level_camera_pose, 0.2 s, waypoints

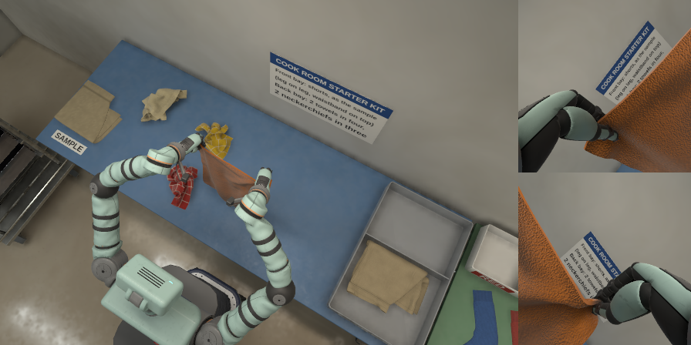R -3 1150 398, 15 95 28, 29 -31 90, 0, tips 12 33 104, 18 40 105, 4 35 101. L -222 1151 518, 15 95 28, -60 31 -74, 0, tips 13 -34 106, 19 -45 106, 3 -41 106. Base. Camera 1707, -2 94 34, 100 2 0
R499787349515595528529469590000t500500500i500500500m500500500 L444788379515595528440531426000t500500500i500500500m500500500 B500500500

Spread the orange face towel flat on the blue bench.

R505789356517594530529467590000t506533480i496476485m500495496 L450790387517594530440534427000t505458476i495529483m502514491
